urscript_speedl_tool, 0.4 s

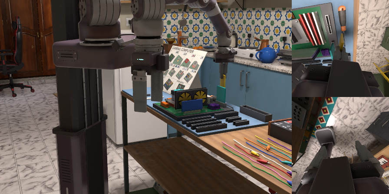R 5 215 842, 0 100 0, -38 0 -92, 94. L 389 338 1822, 0 100 1, 100 0 9, 6. Base. Camera 512, 0 24 97, 100 1 0

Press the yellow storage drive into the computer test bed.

speedl(in_tool([-0.003, 0.000, -0.001, 0.00, 0.00, 0.00]), a=5) # right
rq_move(0) # right
speedl(in_tool([0.115, -0.131, 0.034, -0.01, -0.01, -0.65]), a=5) # left
rq_move(255) # left
set_base([0.000, 0.000, 0.000])
